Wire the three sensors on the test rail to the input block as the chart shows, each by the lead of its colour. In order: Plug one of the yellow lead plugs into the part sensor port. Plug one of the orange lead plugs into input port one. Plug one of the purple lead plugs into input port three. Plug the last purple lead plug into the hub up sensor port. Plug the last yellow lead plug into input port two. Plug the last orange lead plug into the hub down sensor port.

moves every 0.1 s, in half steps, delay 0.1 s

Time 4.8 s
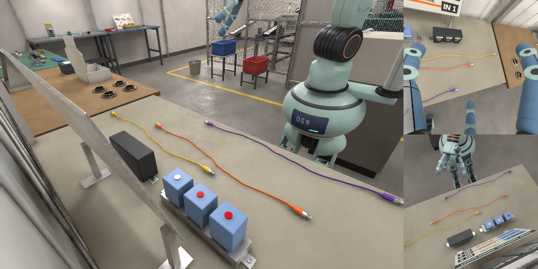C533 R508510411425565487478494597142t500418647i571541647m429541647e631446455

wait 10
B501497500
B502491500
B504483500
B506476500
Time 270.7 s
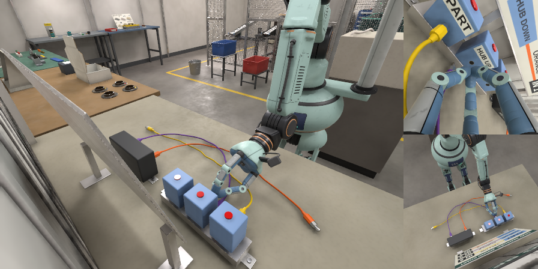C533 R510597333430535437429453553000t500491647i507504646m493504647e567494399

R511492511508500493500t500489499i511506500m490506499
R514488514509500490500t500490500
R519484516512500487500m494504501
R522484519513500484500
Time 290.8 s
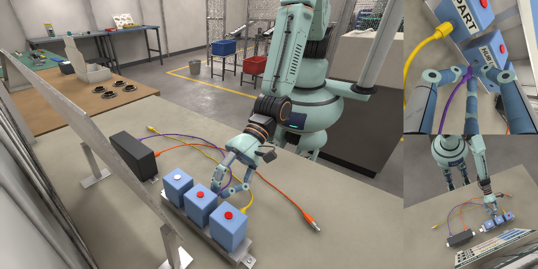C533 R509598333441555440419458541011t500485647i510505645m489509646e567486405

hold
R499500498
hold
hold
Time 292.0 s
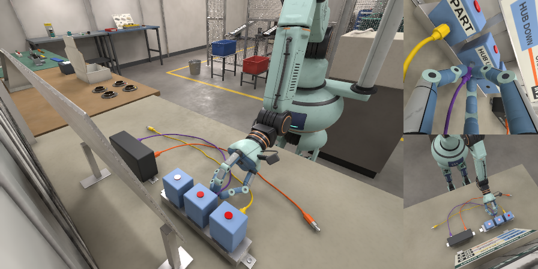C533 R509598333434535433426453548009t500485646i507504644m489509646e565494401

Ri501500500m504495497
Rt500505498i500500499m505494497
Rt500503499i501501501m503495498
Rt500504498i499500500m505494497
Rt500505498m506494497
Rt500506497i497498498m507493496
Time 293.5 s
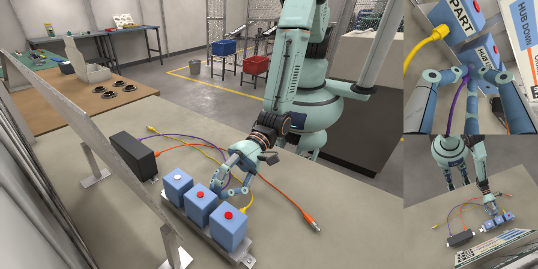C533 R510598332430535438430453553006t500486646i505503642m490509645e567494399

R496500501500494500500
R495500504500486500500
hold
R498500501500496500500
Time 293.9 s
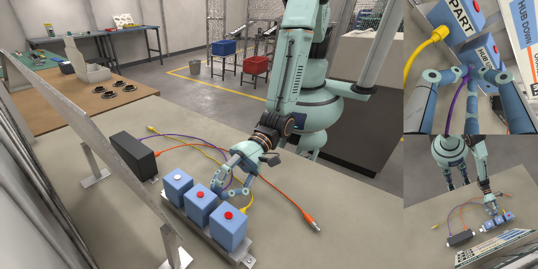C533 R509598333433535434427453549006t500486646i505503642m490509646e565494400

hold
Rm507490495
R498500501500498500500t500505498i501501501m503491497
R496500501500492500500
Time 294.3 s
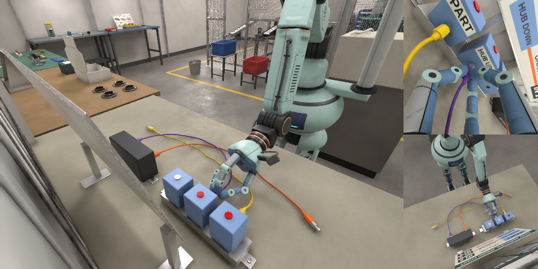C533 R509598333434535433426453548007t500486646i505503642m490509646e565494401

R494500502500486500500
R494500502500488500500t500507497i500499499m505492496
R497500499498498501500t500508497i498499499m506491496
R502500493498516501500t500509496i497498498m507491495
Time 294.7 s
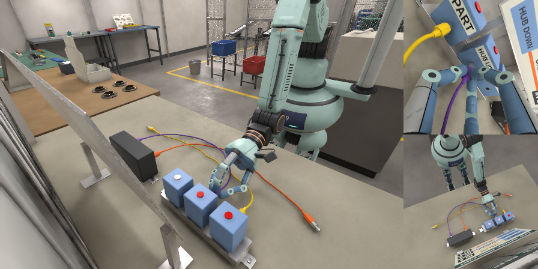C533 R509598334439535429423453543007t500485646i505503642m490508646e562494402

R506500489500528500500i498499499
R505500492500522500500
R500502496500508500500
R496500500500494500500
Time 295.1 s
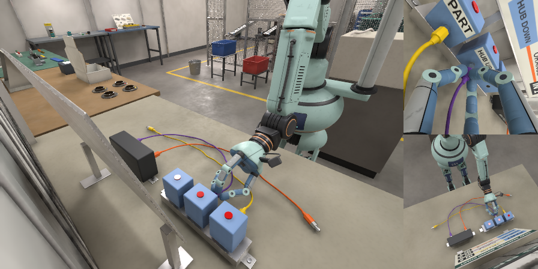C533 R510598332430534438430453553006t500485646i504503642m490508646e567495399

R494500502500486500500
hold
R498500501500496500500
hold
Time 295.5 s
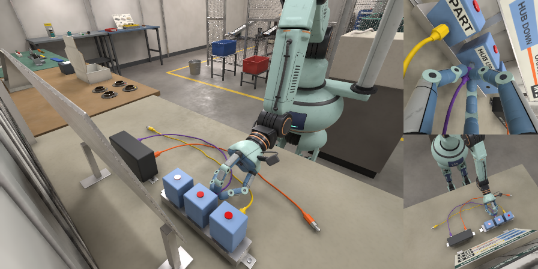C533 R509598333434535433426453548006t500485646i504503642m490508646e565494400

hold
R496500500500492500500t500506497i502500501m504492497
R494500502500484500500m503492497
R494500502t500507497m505492497
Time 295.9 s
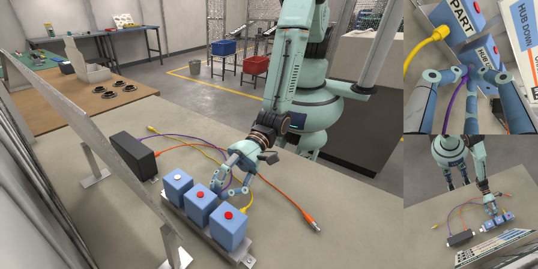C533 R509598333438535430424453544007t500485646i505503642m489508646e563494402

R496500500500498500500t500508496i499500499m506492496
R502500493500514500500t500509496i497499498m507491495
R506500489500528500500
R505502490501522502500
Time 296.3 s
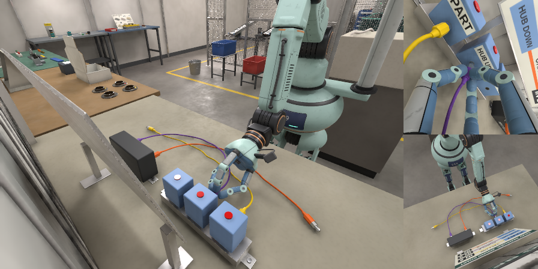C533 R509598333434535433426453548006t500485646i504502642m489508646e566494400

Ri499499500
R496500500498494501500
R494498502498486501500
R494498502500490500500
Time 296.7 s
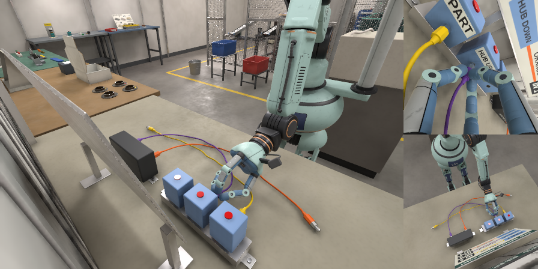C533 R509598333432534435428453551006t500485646i504502642m489508646e565494400

hold
hold
hold
R496500500500492500500
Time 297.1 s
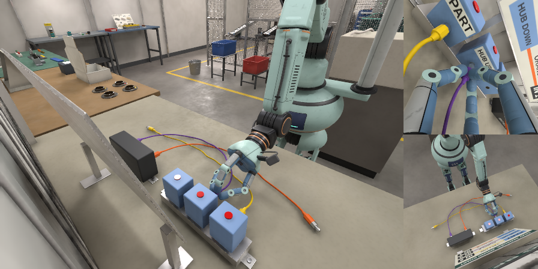C533 R509598333434534433426453548006t500485646i504502642m489508646e565494400

R494500502500484500500
R494500502500488500500
R497502497500498500500
R502500493500516500500
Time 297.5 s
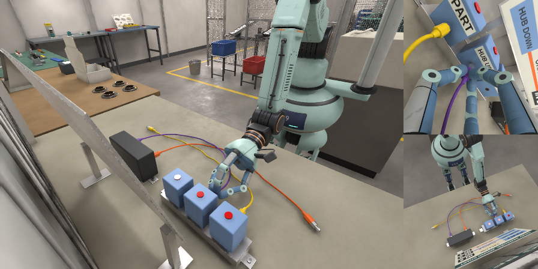C533 R508598333439535429423453543006t500485646i504502642m490508646e562494402

R505500490498528501500
R505500490500522500500
R500502494500508500500
R496500500500494500500
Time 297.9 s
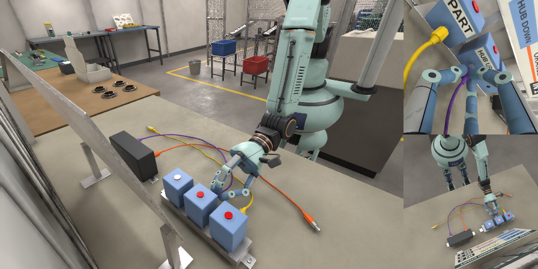C533 R509598332430535438430453553006t500485646i504502642m490508646e567495399

R493500503500486500500
hold
R496500500500496500500i499498499m506491496
hold
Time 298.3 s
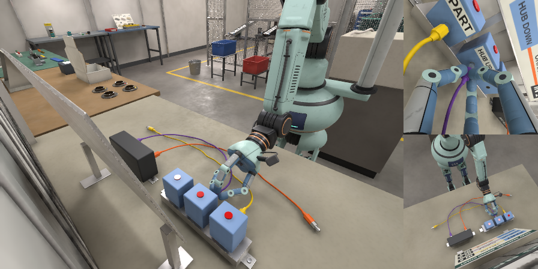C533 R509598333434535434426453549006t500485646i504502642m490508646e565494400

hold
R496500500498492501500
R494500502498484501500
R494500502500488500500
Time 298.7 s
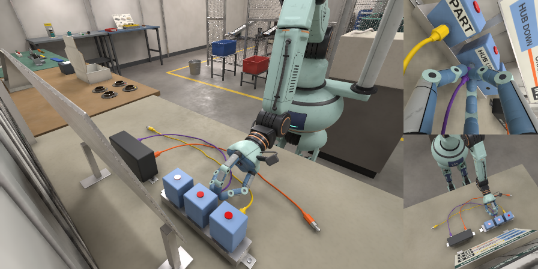C533 R509598333438534430424453544006t500485646i504501642m489508646e563494402

R497500499500498500500
R502500493500516500500
R506500489500528500500
R505500490501522502500
